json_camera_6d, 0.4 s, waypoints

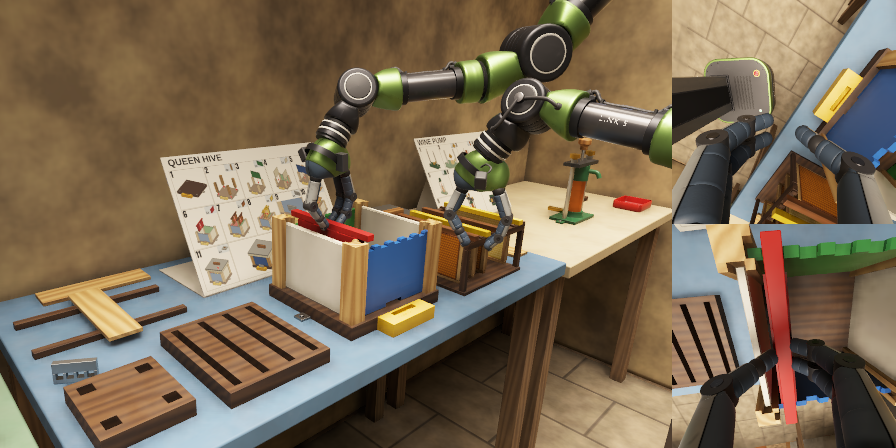R -11 -7 952, 3 94 35, 73 -26 63, 11, tips 0 -14 145, 12 14 146, -12 14 146. L 247 26 888, 1 97 24, -93 -8 36, 24, tips 0 21 145, 12 -20 147, -12 -20 147. Base. Camera 455, 3 -96 -29
{"right": {"position": [-0.011, -0.007, 0.952], "rotation": [-0.680, -0.240, 0.692, 0.732, -0.257, 0.630], "gripper": 0.011, "thumb": [0.000, -0.014, 0.145], "index": [0.012, 0.014, 0.146], "middle": [-0.012, 0.014, 0.146]}, "left": {"position": [0.247, 0.026, 0.888], "rotation": [-0.366, 0.224, -0.903, -0.931, -0.075, 0.358], "gripper": 0.024, "thumb": [0.000, 0.021, 0.145], "index": [0.012, -0.020, 0.147], "middle": [-0.012, -0.020, 0.147]}, "base": [0.000, 0.000, 0.000]}

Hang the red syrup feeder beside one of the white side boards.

{"right": {"position": [-0.012, 0.010, 0.957], "rotation": [-0.680, -0.239, 0.693, 0.732, -0.252, 0.632], "gripper": 0.000, "thumb": [0.000, -0.001, 0.139], "index": [0.012, 0.001, 0.141], "middle": [-0.012, 0.003, 0.141]}, "left": {"position": [0.247, 0.026, 0.888], "rotation": [-0.366, 0.223, -0.904, -0.931, -0.076, 0.358], "gripper": 0.024, "thumb": [0.000, 0.021, 0.145], "index": [0.012, -0.020, 0.147], "middle": [-0.012, -0.020, 0.147]}, "base": [0.000, 0.000, 0.000]}
